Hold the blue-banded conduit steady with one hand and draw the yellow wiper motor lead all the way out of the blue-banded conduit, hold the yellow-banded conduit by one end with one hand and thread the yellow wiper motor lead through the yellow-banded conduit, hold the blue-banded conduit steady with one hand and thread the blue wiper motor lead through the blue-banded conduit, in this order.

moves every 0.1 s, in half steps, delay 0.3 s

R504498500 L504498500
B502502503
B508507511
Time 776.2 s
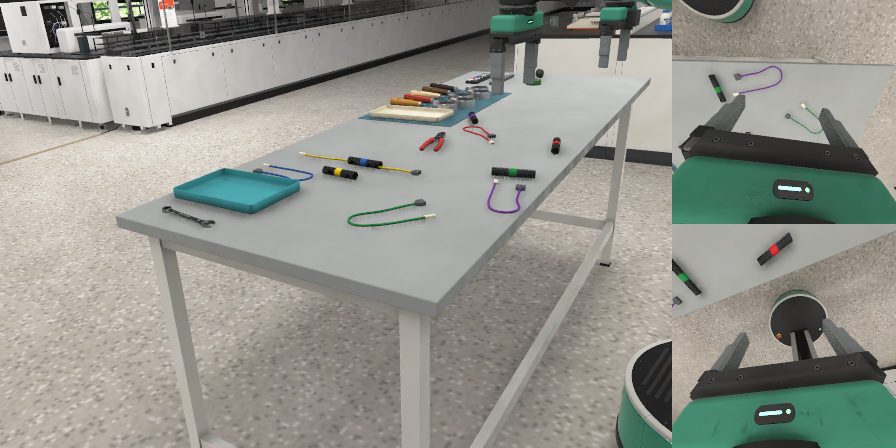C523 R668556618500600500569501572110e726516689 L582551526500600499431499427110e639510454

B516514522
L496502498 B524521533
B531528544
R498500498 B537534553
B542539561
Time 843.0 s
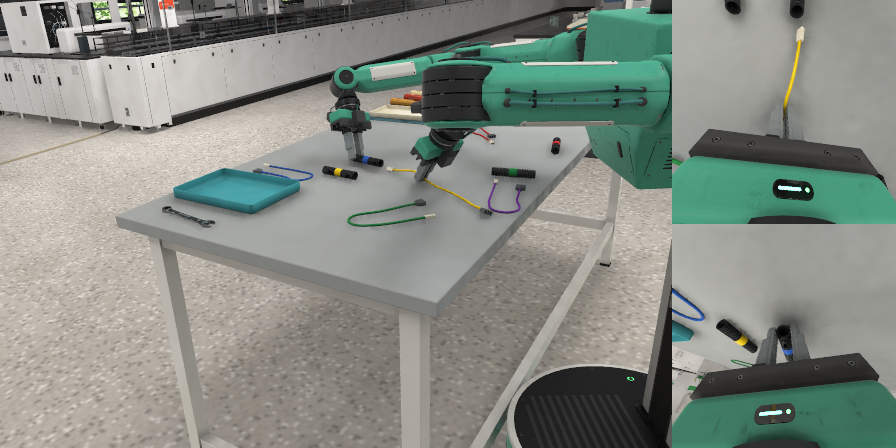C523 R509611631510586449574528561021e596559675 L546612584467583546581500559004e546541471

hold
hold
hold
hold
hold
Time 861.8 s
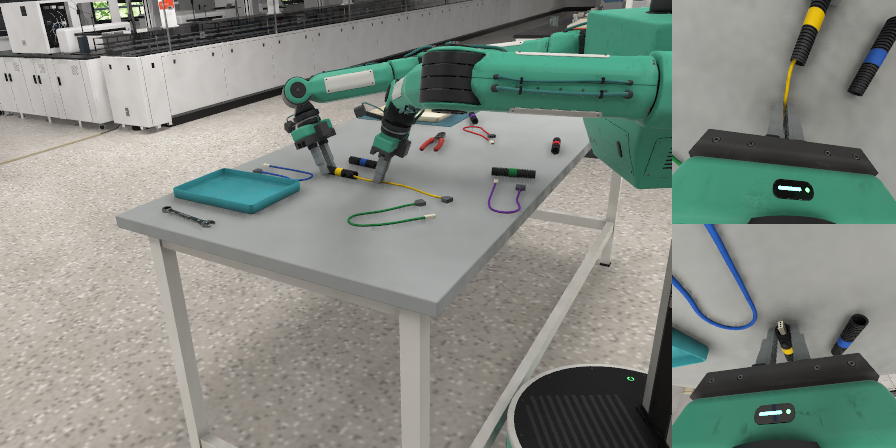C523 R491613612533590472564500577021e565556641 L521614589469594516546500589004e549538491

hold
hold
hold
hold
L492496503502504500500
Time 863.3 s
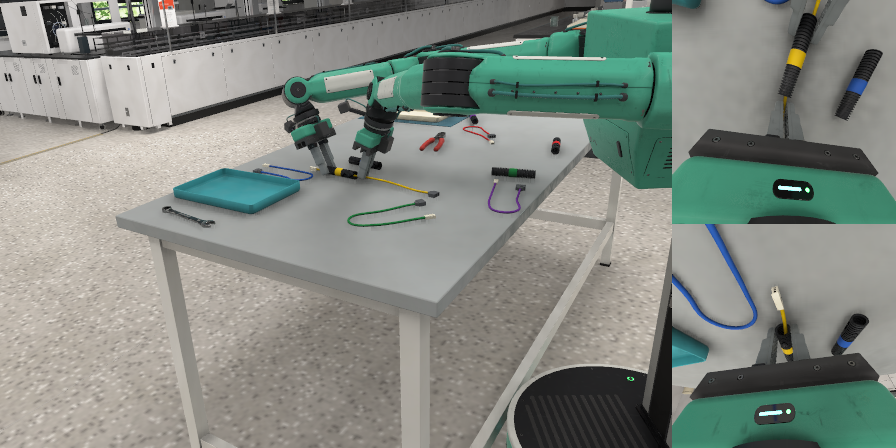C523 R491613612533590472564500577021e565556641 L511613595471594517552500585004e550541497

R502498498
L502498498
hold
R502476498502500502490 L502478496
R496440502504500504500 L502442496e502468496
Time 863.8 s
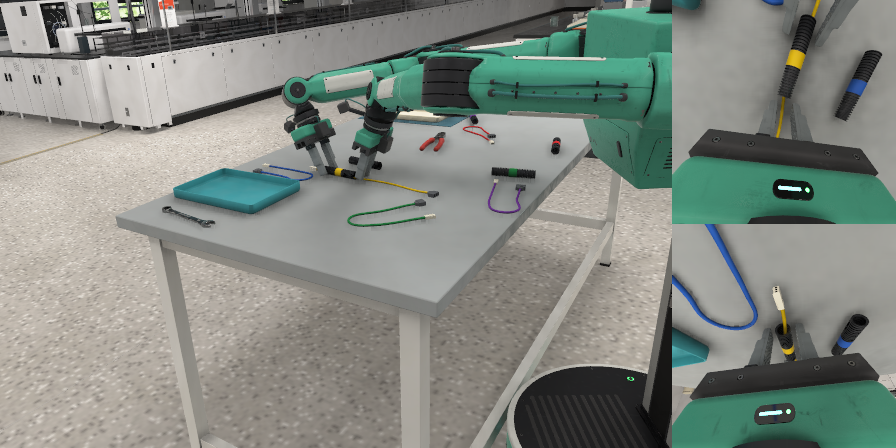C523 R491613612533590472564500577035e565556641 L511613595471594517552500585020e550541497

R485430507509500511500 L504426478500504500504e498458478
R471456514517500519500 L504442448498512498500e492466447
R459486517522500526500 L502466420496518496500
R451498518524498530500 L501480410496520494500
R450498522524498532500 L503484408494522494500
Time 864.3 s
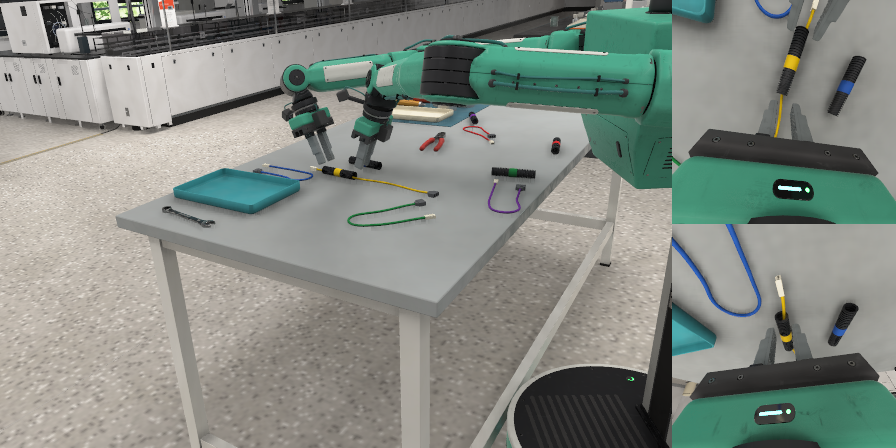C523 R489603613528593476564500577025e565550642 L512603593471594518554500584024e549533491

R452498525524500532500e496484496 L507486408495522492500
R454496525524500530500e497486492 L505488428496516494500
R452494521524500530500e495490490 L503494462
R463498515520500524500e497494490
R481498509511500513500 L502498500
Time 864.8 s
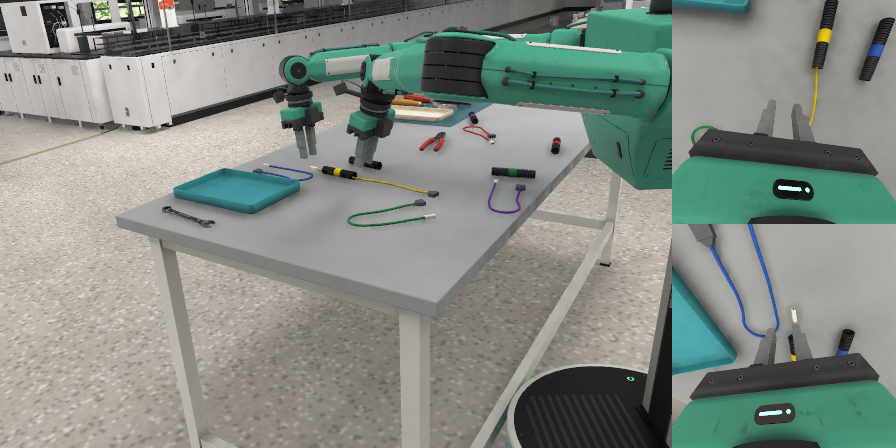C523 R475603620503600497564501577025e565545642 L512598570480596518568500573024e547530469

hold
hold
hold
hold
hold
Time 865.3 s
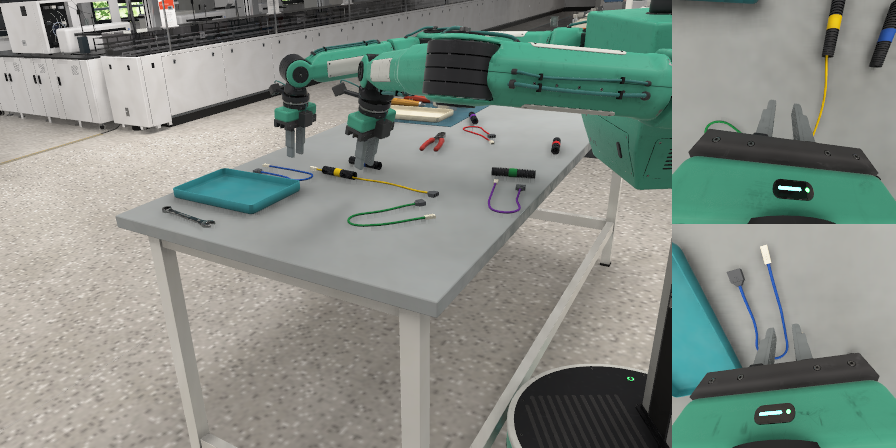C523 R469603623489599509563500577025e565544642 L512598568481596518569500572024e547531468

L502500498
hold
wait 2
R509530493500500500491
R511560489
R509562491500502500500
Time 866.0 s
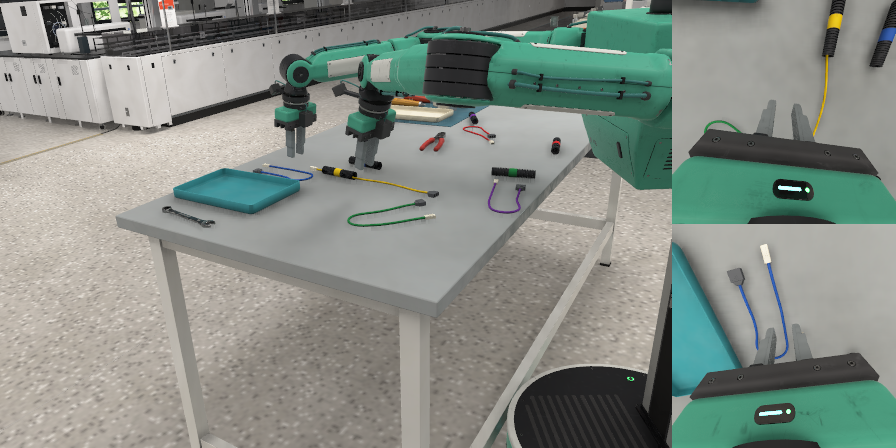C523 R469603622489599509563500577025e565544642 L512598568481596518569500572024e547531468

R504540496
R504518498
R504506498
R504506498500500500485
hold
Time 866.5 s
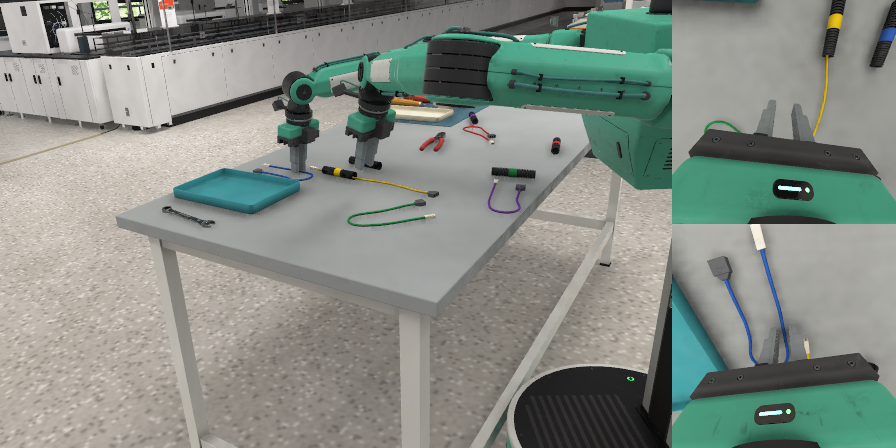C523 R470614621489599509564500577015e565550642 L512598568481596518569500572024e547531469

hold
hold
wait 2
R502478496
R500450496
R494416498502500502500
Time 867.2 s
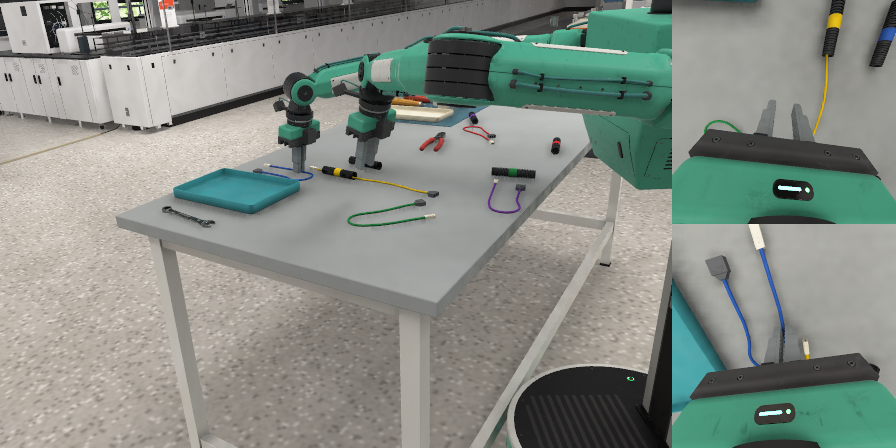C523 R470614621489599509564500577005e565550642 L512598568481596518569500572024e547531469

R490404495504500504500e489456481 L504496496
R486396493504500504500e488448473
R484398493506500504500e486448467
R484400495506500504500
R488400495504500504500
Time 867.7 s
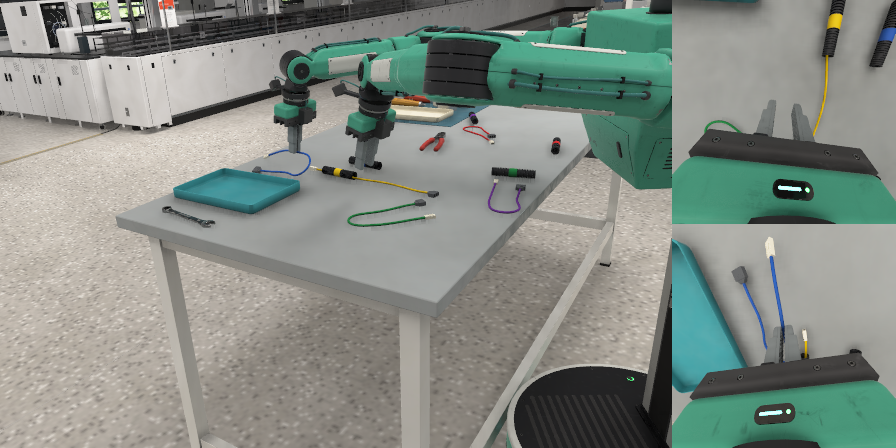C523 R468595621487599510564501577004e565541641 L512598568481596518569500572024e547531468

R498402498504500504500
R506404498504500504500
R514406499504500504500
R518406501e507456490
R518408501502500502500e507454488
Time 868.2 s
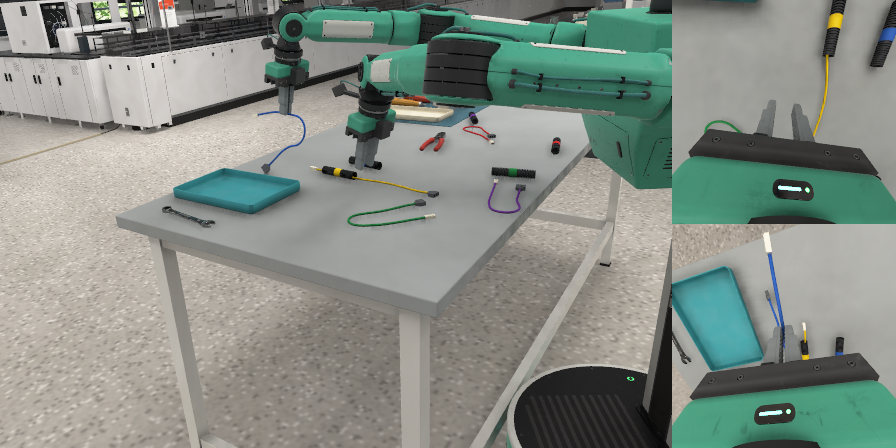C523 R465570620484598513564500577004e564529637 L512598568481597518569500572024e547531468

R518414501502500502500
R512446499
R506478498502500500500
hold
hold
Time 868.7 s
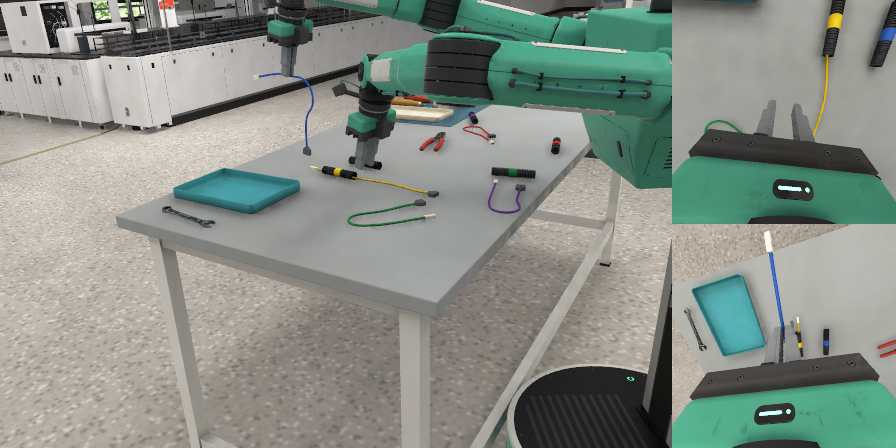C523 R469549621481597515564501577004e567518636 L512598568481596518569500572024e547531468

R504498498
hold
hold
hold
hold
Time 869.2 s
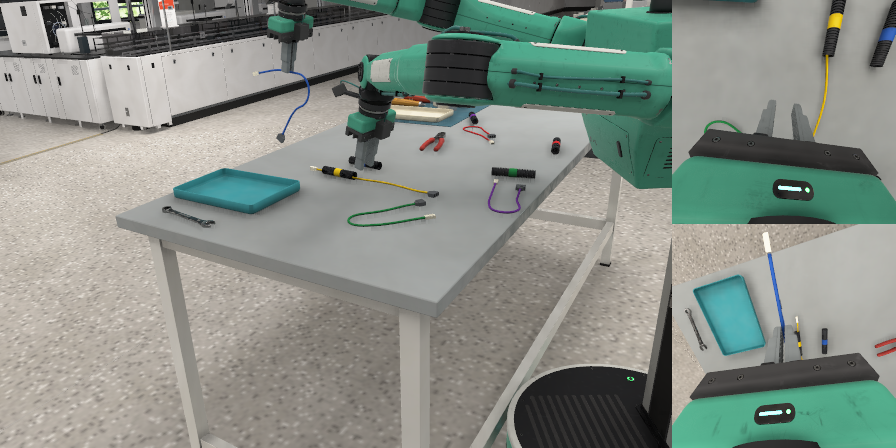C523 R469549621482597515564500577004e567518636 L512598568481596518569500572024e547531468

hold
hold
hold
hold
hold
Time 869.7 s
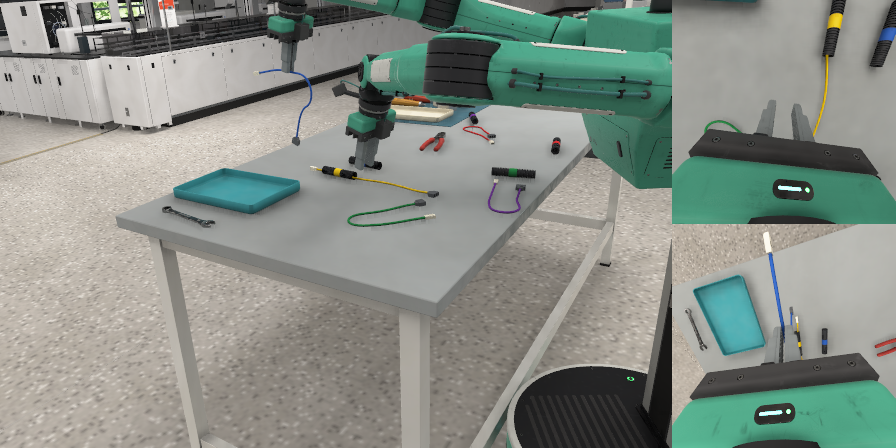C523 R469549621482597515564500577004e567518636 L512598568481596518569500572024e547531468

hold
hold
hold
hold
hold
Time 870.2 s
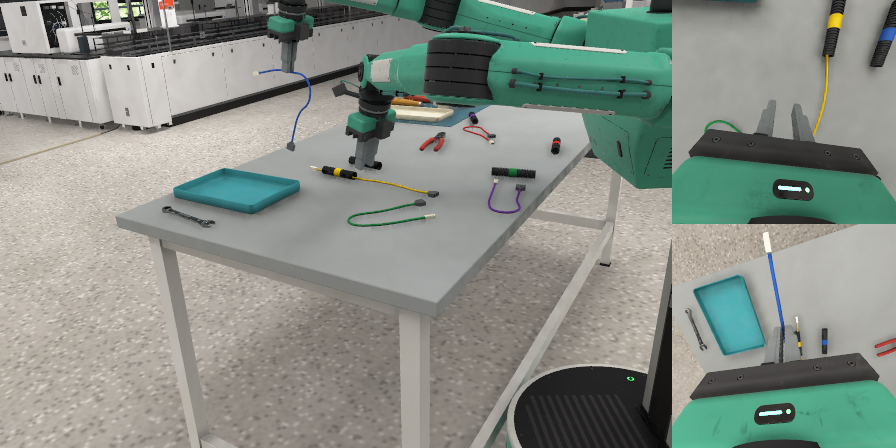C523 R469549621482597515564500577004e567518636 L512598568481596518569500572024e547531468

hold
hold
hold
hold
hold
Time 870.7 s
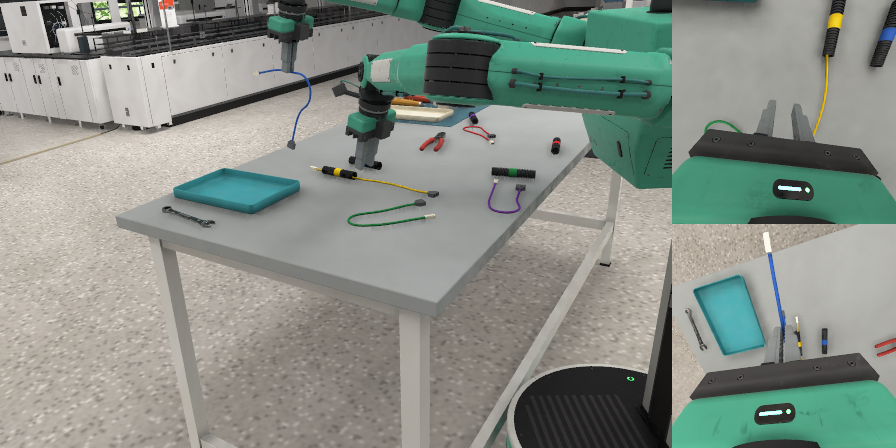C523 R469549621482597515564500577004e567518636 L512598568481596518569500572024e547531468

hold
hold
hold
hold
hold
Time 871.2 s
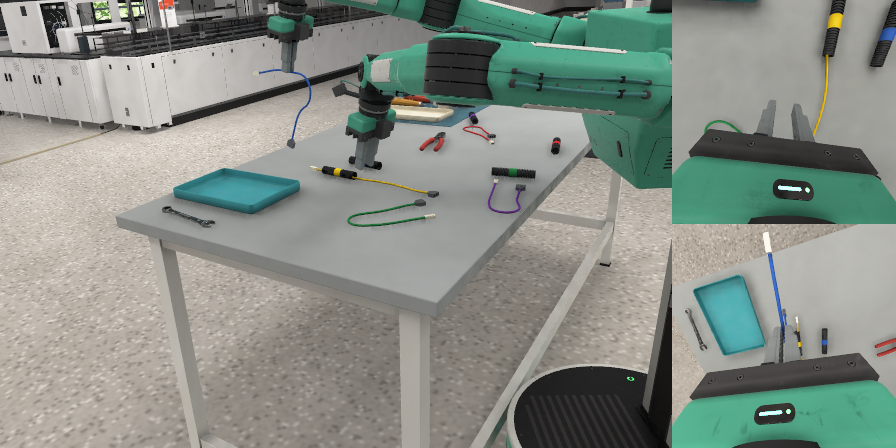C523 R469549621482597515564500577004e567518636 L512598568481596518569500572024e547531468

R544500507
R583504516498502500500
R606504526e561508601
R607502524496504498500e560506585
R605504520498504496500e559508575
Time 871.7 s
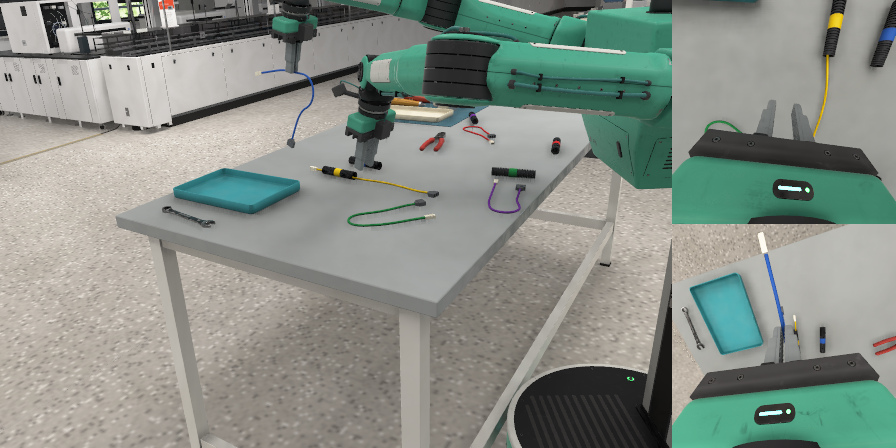C523 R477550622481597516564500577004e572519646 L512598567481596518569500572024e547531468

R603506516e557512566
R604508510498502496500e558514560
R606510508498504496500e558516556
R606512502498504496500e558516552
R607514496e555516546
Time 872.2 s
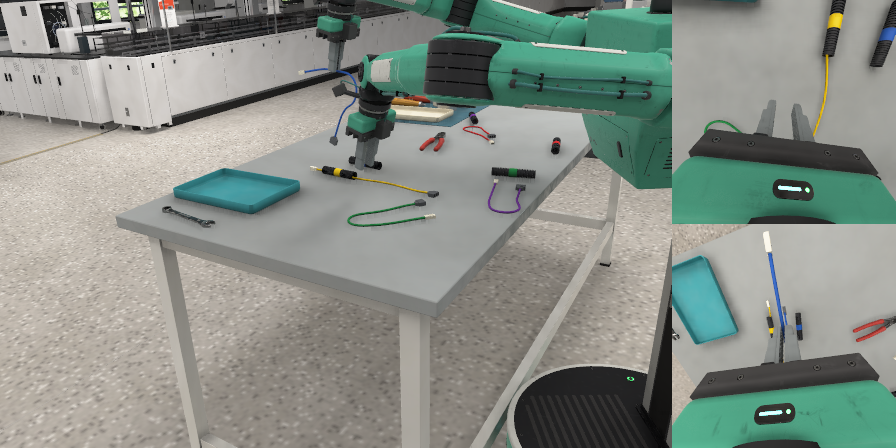C523 R503552628483597514566501575004e589521667 L512598568481597518569500572024e547531468

R605516494498502496500e555516542
R603518492496504496500
R595532489
R584550482496504496500
R560572474496506496500
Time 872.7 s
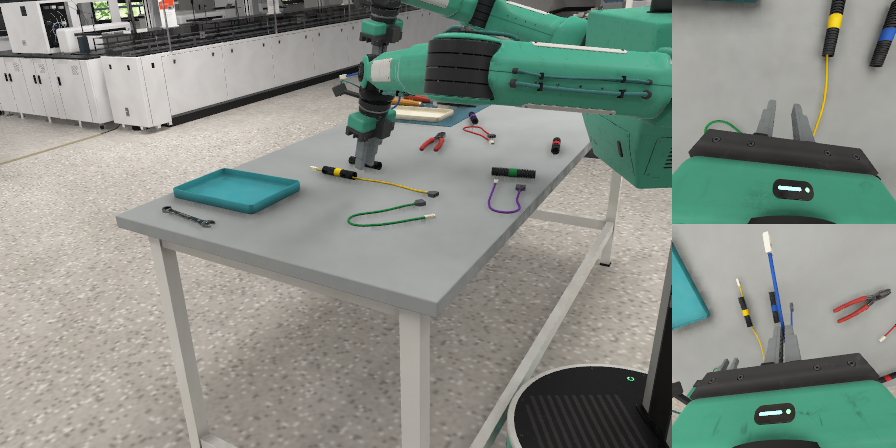C523 R529556627485598513568500573004e604525679 L512598568481596518569500572024e547531468

R537586467496506496500
R523592464496506496500e492524499
R521590461496506496500
R521580457
R523570454498502498500
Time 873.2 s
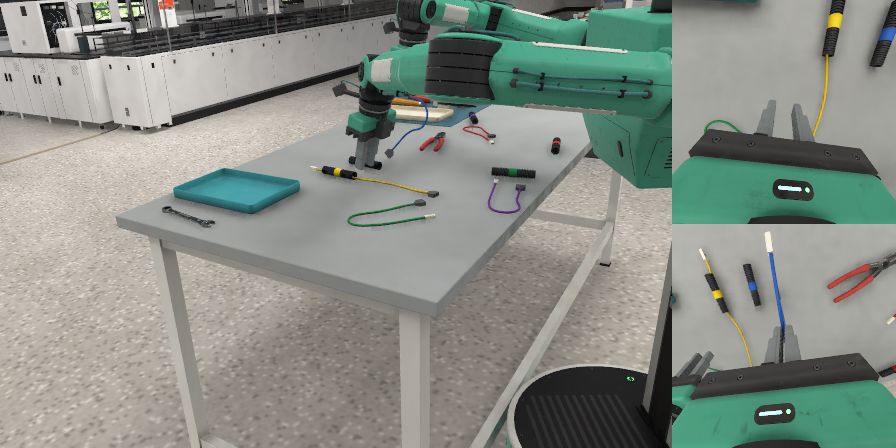C523 R543575621489599511572500570004e609533683 L512598568481597518569500572024e547531468

R524560450
R524554446
R524550444
R524550444e462512477
R526550444e462512477
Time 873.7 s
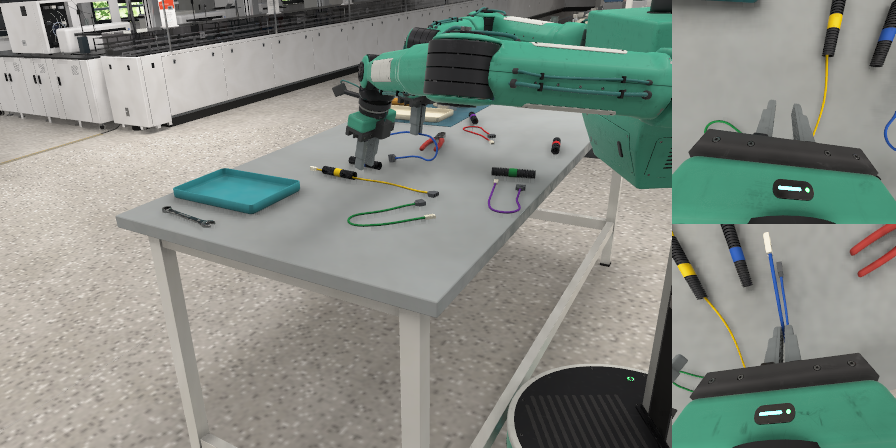C523 R548594609491599510573500568004e603538681 L512598568481596518569500572024e547531468

R524550446e458516471
R513546453
R501540462
R490534471
R488528477
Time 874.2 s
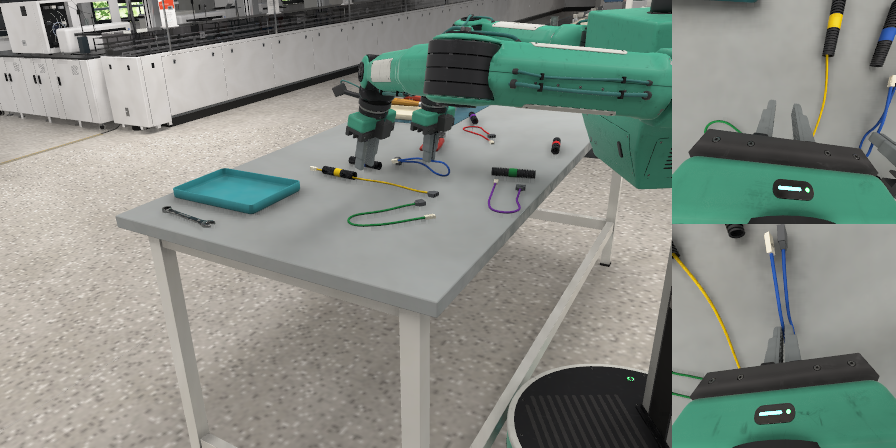C523 R553607596491599510573500568004e593542674 L512598568481596518569500572024e547531468

R491516485
hold
hold
hold
R500498498500500502513 L502498498500500500496
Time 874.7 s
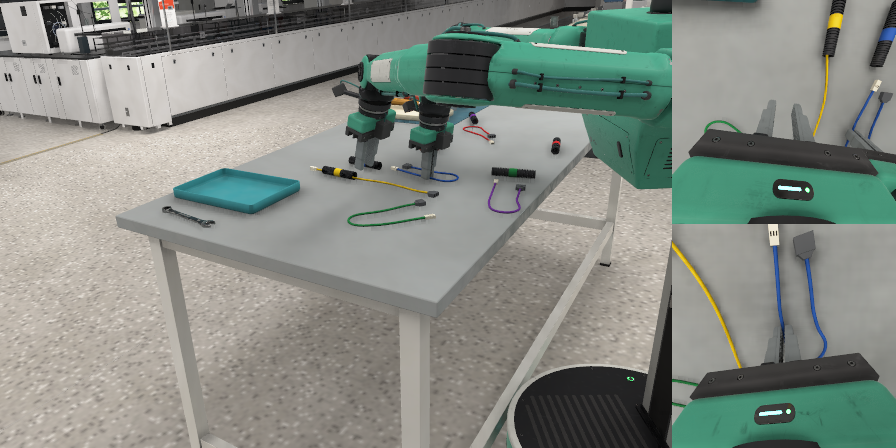C523 R551614591491599510573500568004e588545670 L512598568481597518569500572024e547531468

hold
hold
hold
R500476500500500500525 L510498495
R498436504 L523500492
R481426519496500496500 L535500489498500500500
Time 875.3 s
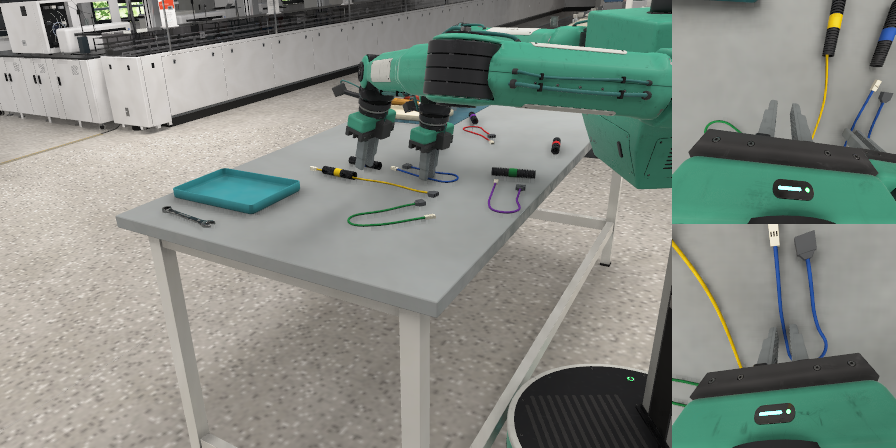C523 R550614591490599510573500568017e588545671 L512598568481597518569500572020e547531469

R457452541489498487500 L541500489
R437482560481498481500e530498522 L538502495498500498500
R429494567479498480500 L536504501
R429496567481498483500 L549506518498500496500
R431496565483498483500 L569508541496500496500
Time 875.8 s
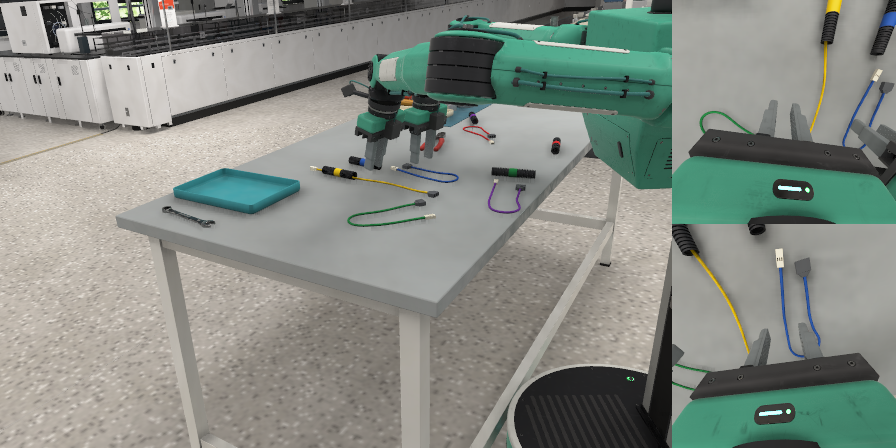C523 R544602597496600504572500569042e594541675 L519598566481597517569501572020e547530466

R433496565483498483500 L582516564494502496500
R431496567483498483500 L580520580494502496500
R429496565481498483500e468508476 L576520586496500496500e507508595
R429498565481498483500e458506467 L574518586496500496500e513508599
R431496563483498483500 L557512564
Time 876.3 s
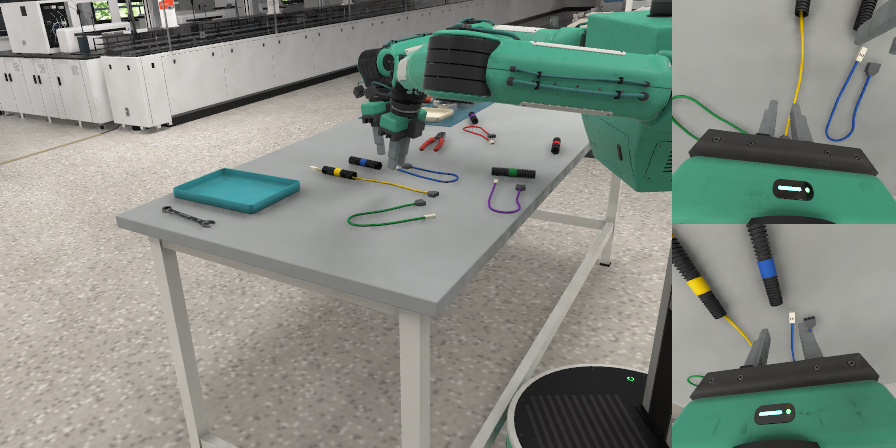C523 R526601615513598487571500570042e594544675 L534601576485598514570500572020e548531479

R431498565483498483500 L532508532500500498500
R444496548487498487500
R472498522494498494500
L502496496500500500500
hold
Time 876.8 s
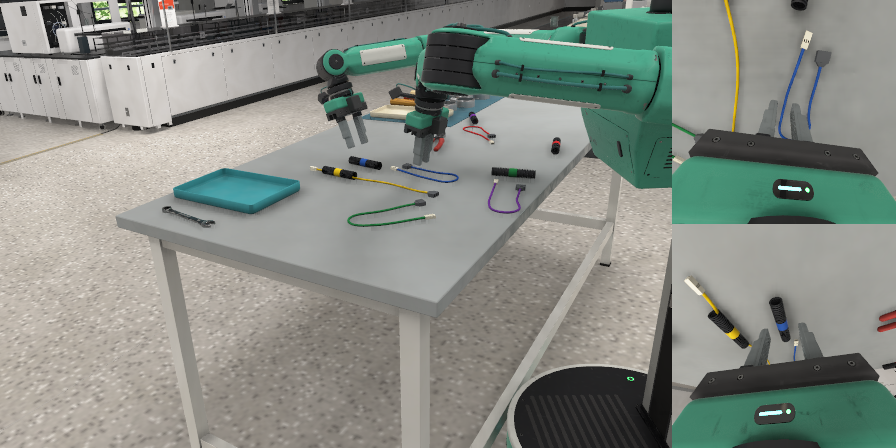C523 R507601633529591471570501571042e582547665 L548605593487598512569500572020e550532494

hold
hold
hold
R500498494 L500500496
L500498496
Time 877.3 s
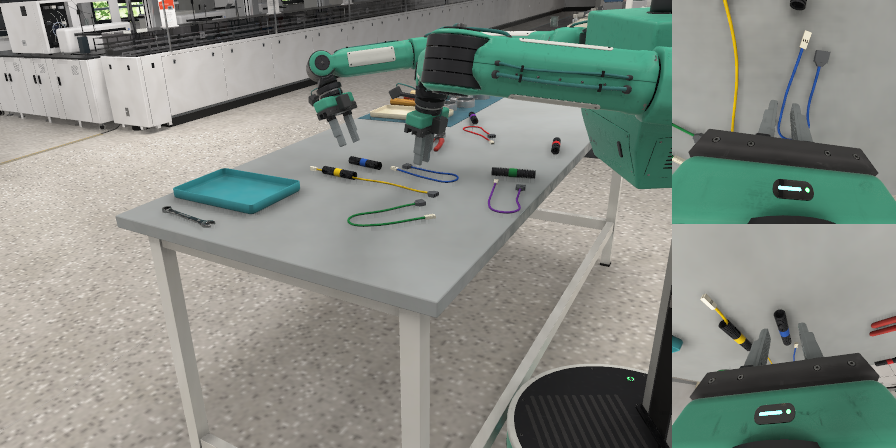C523 R505601635530590470569501572042e581547664 L548605592487598512569500572020e550532494

hold
hold
L502498498
R504502496500500500497 L504502498500502500497
R513522483 L513524493504506502500
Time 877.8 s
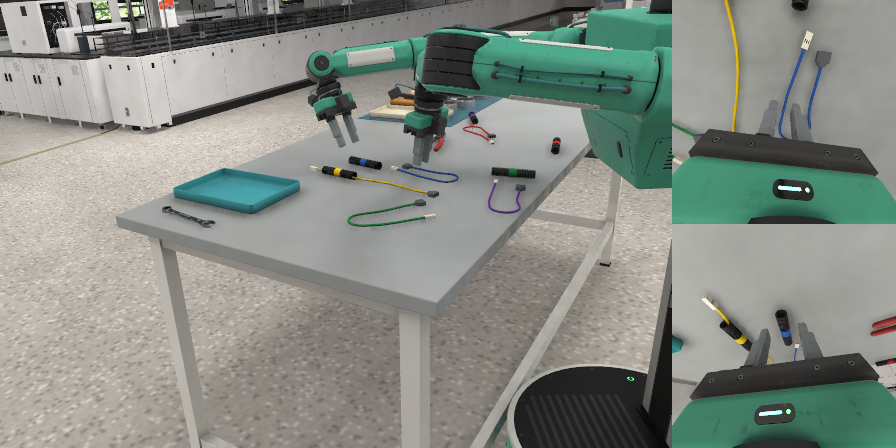C523 R505601634530591470569500572042e581547663 L547605592487598512569500572020e550532494

R522546472 L521546490506512506500
R520556475 L517548491
R509550489 L508536497502504502500
R502528498 L502518498
R502510498
